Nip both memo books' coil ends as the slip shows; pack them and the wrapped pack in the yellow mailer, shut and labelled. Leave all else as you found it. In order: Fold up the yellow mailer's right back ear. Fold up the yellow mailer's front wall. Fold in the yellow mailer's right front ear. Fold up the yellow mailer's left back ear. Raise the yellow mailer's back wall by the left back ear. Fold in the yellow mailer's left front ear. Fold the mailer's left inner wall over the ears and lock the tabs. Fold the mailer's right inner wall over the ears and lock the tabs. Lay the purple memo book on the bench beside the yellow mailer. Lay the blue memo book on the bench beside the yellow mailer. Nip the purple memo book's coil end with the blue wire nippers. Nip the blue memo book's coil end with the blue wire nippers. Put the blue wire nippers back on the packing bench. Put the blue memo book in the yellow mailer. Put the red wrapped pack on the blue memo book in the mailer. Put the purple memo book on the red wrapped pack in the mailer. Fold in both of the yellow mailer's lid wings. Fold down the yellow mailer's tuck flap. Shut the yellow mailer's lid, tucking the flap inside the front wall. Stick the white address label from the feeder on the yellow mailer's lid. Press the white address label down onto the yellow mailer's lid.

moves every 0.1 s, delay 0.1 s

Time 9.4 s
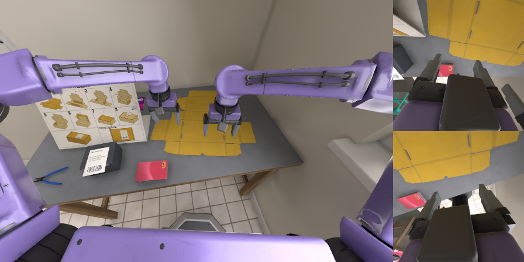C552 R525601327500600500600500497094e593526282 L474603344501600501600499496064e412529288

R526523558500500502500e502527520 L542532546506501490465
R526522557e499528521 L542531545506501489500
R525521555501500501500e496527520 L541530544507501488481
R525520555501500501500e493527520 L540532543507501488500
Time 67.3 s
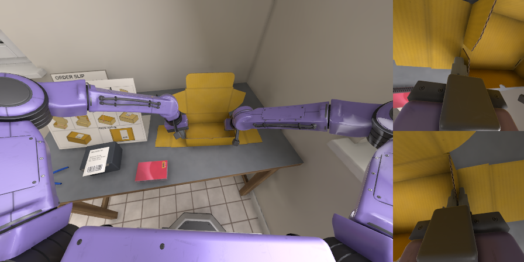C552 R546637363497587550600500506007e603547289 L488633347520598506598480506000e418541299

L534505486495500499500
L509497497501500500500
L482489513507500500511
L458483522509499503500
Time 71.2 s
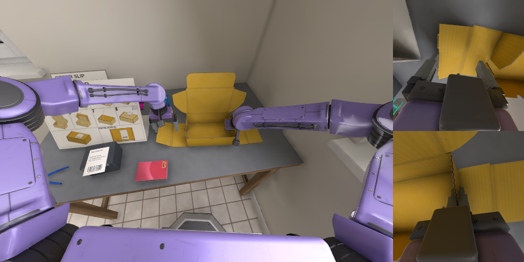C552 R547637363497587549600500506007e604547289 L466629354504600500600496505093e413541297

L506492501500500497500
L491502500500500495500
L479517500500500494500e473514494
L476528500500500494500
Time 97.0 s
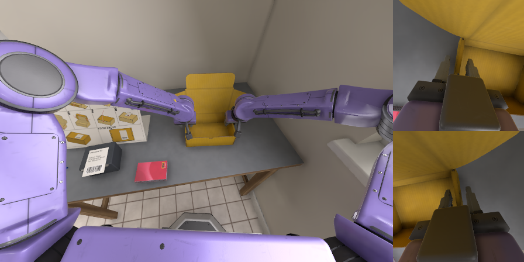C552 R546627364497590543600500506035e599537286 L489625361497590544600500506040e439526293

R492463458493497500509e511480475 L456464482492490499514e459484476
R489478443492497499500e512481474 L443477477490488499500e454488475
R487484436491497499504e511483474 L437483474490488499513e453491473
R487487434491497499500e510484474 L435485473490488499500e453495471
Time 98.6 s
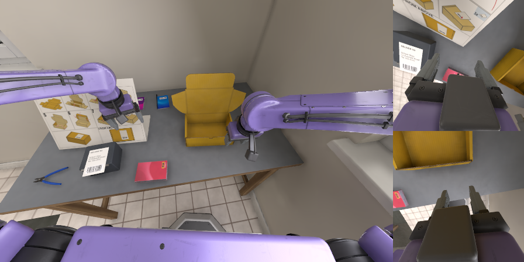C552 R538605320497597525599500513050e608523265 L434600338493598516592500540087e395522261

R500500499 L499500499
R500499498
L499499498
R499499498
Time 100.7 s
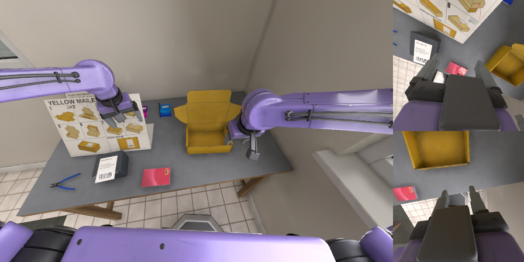C552 R538603319497597525599500513050e608524263 L434598338493599516592500540087e395522260

R500474500e500474500 L500474500e500474500
R500475500e500474500 L500475500e500474500
R500474500e500474500 L500475500e500474500
R500475500e500474500 L500475500e500474500
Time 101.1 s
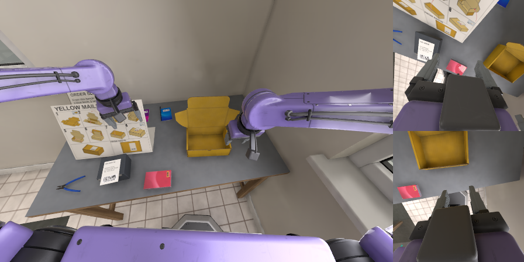C552 R538603319497597525599500513050e608524263 L434598338493598516592500540087e395522260

R500475499e500474500 L500475499e500474500
R500475499e500474500 L500474499e500474500
R500474500e500474500 L500474500e500474500
R500475500e500475500 L500475500e500475501
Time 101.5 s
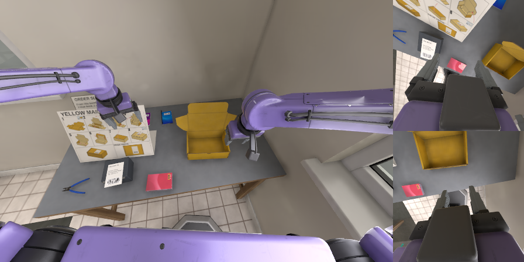C552 R538603319497597525599500513050e608524263 L434598338493598516592500540087e395522260

R500478500e500476502 L500478500e499476502
R500484500e500479503 L500484500e499479502
hold
hold
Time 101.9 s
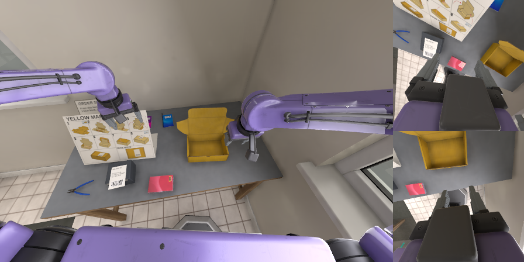C552 R538605319497597525599500513050e608524264 L434599338493598516592500540087e395522261

hold
L500499500
hold
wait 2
B503500493
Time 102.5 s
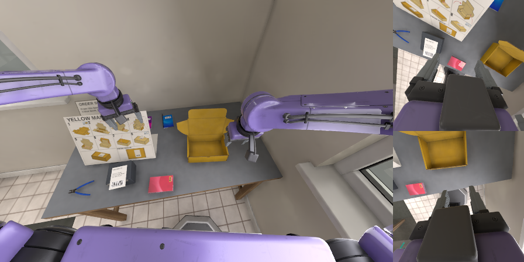C552 R538605319497597525599500513050e608523264 L434600338493598516592500540087e395522261

B510500479
R501500500 L501500501 B518499462
L503501504 B526499447
B531498435
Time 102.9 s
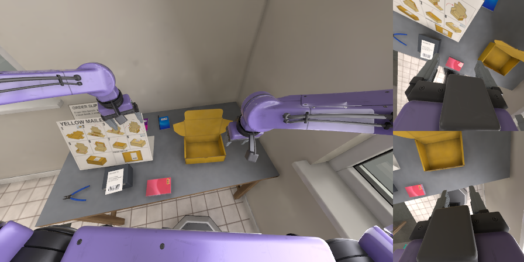C551 R539605320497597526599500513050e608523266 L434599338493598516592500540087e396522262

R503501503 B535498428
L502500501 B536497424
R502499499500501500500 B536498426
B533498431
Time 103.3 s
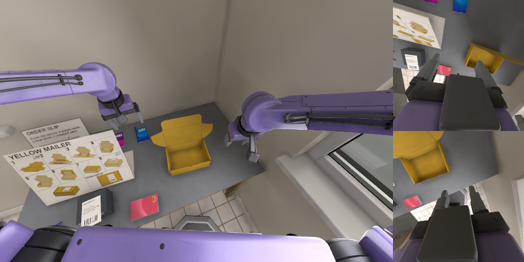C552 R539605319497597525599500513050e608523263 L434600338493599516592500540087e396521261

B529498441
B523499452
R499499498 L499499498 B515499469
hold
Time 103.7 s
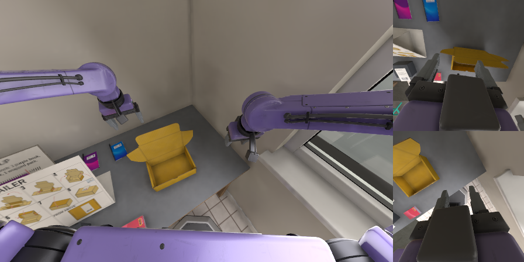C552 R539605319497597525599500512050e608523263 L434600338493599515592500540087e395521260

R497498497 L497498496
R497498497501499500500
hold
hold
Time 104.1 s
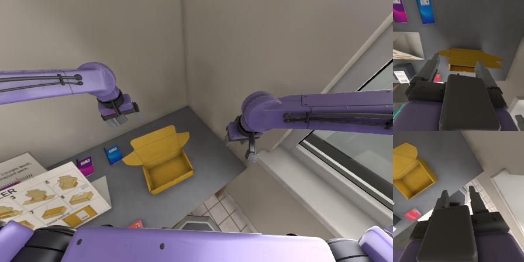C552 R538605319497597525599500513050e608523265 L434599338493598516592500540087e395521261

hold
hold
hold
hold
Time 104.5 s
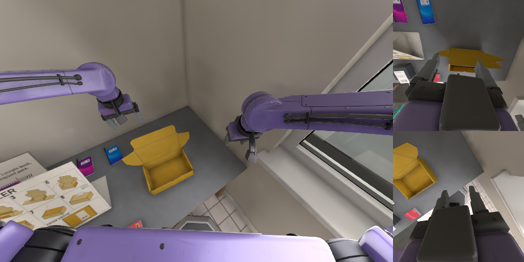C552 R538605319497597526599500513050e607523263 L434600338493599516592500540087e395521260

hold
L500500500
hold
hold
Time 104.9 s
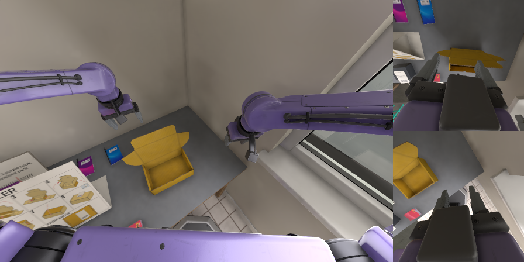C552 R538605319497597526599500513050e608523264 L434600338493598516592500540087e395521261

L482512504499498499500
L463524509498497499500
L447534513497495498500e479525505
L443536514496495498500e478527506
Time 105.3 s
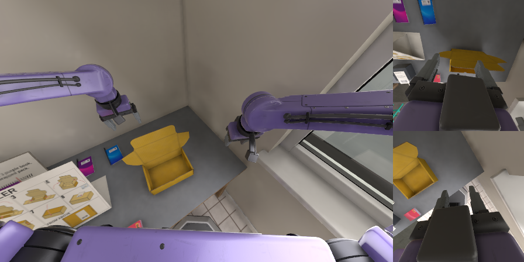C552 R538605319496597526599500513050e607523264 L429603339493599515591500541087e393523261

L443536514496495498500e480528507
L444536513496495499500e483527508
L445536512497495499500e486526508
L445535511497494499500e487526508
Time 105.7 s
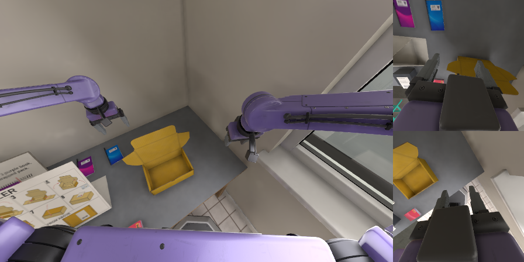C552 R538605319497597526599500513050e608523264 L410615344495599509589500546087e387533263

L444535508497495499500e488526506
L442535504497495499500e488526505
L441534499498497499500e488525501
L442533495498497499500e488525499
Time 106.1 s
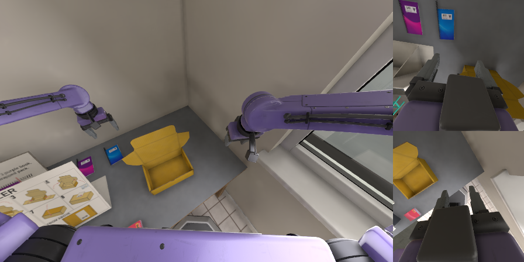C552 R538605319497597526599500513050e608523264 L391627347497600505586500552087e382542266

L442533492498497499500e489526499
L443533490498497499500e491525501
L444533488498497499500e492525501
L446534485498498499500e493525501
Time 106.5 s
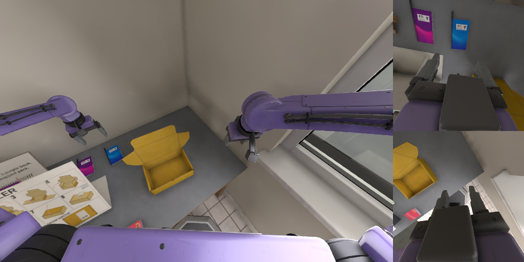C552 R538605319497597526599500513050e608523264 L371639344499600502584500555087e378551266

L449534481498498499500
L453535478
L456535474
L459536472
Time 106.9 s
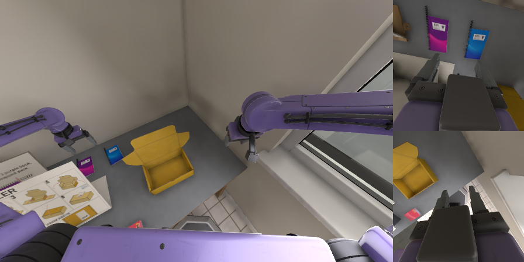C552 R538605319497597526599500513050e608523264 L354650338500600499582500557087e376559266

L462537472
L467538475
L477540483
L487540491
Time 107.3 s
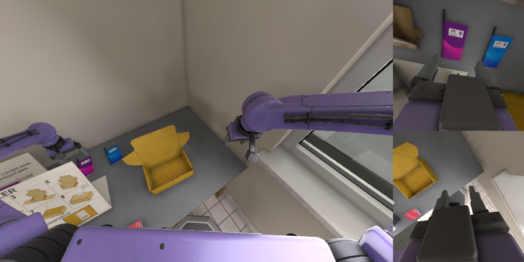C552 R538605319497597526599500513050e608523264 L340663329500600499582500557087e375566265

L496529497
hold
hold
hold
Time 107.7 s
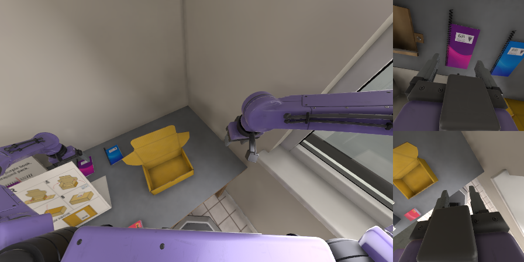C552 R538605319497597526599500513050e608523264 L337674326500600499582501557087e376571269

hold
L500500500
hold
L500503500
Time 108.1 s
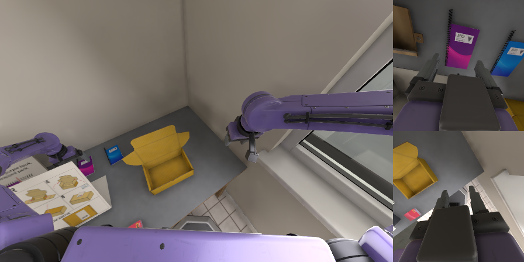C552 R538605319497597526599500513050e608523264 L337674327500600500582500557087e376571270

L501516501
L501532501
L501538500
L500534500501500500500
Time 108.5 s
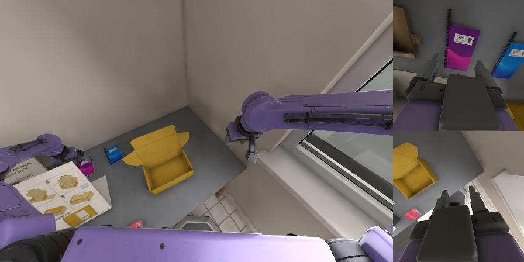C552 R538605319497597526599500513050e608523264 L337678327500600500582500557087e378574273

L500520500
L500509500
hold
L501500500500500500493
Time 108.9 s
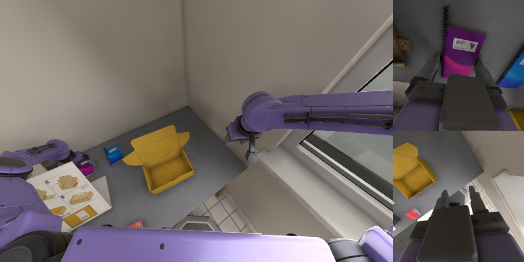C552 R538605319497597526599500513050e608523264 L337687327500600500582500557087e380581275

L500500500
hold
hold
hold
